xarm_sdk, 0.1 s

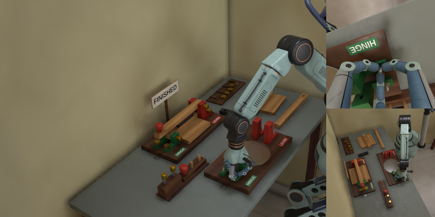R 330 388 41, 0 3 -100, 91 42 2, 10, tips 0 -13 132, 11 5 132, -12 6 132. Base. Camera 45 1612 1150, 36 -77 -52, -92 -37 -9
arm.set_servo_cartesian([329.9, 388.4, 41.1, 179.1, -1.6, 115.1])
arm.set_gripper_position(57)
arm.move_thumb(0.0, -13.0, 132.3)
arm.move_index(11.1, 5.1, 132.1)
arm.move_middle(-11.6, 6.2, 132.4)
base.move(0.0, 0.0, 0.0)

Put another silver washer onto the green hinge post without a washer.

arm.set_servo_cartesian([329.7, 388.2, 41.1, 179.1, -1.6, 115.1])
arm.set_gripper_position(39)
arm.move_thumb(0.0, -12.0, 131.2)
arm.move_index(10.0, 4.4, 131.5)
arm.move_middle(-10.6, 4.2, 131.4)
